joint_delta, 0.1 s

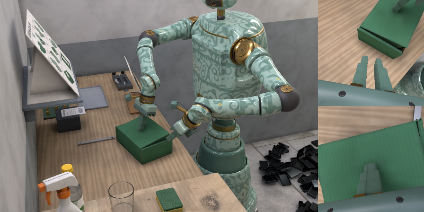R joints 98 -11 -115 67 107 -73 93, 509 110 102, 26 5 -96, 17 -99 -1, 0. L joints 41 79 -46 113 114 -57 -25, 454 313 152, 35 -53 -77, -86 -50 -5, 14. Torso joints 350. Base. Camera 964 1419 917, -34 -82 -46, -92 39 -2

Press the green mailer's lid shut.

R496499498498497502499500 L520502493481534461628500 B500500500
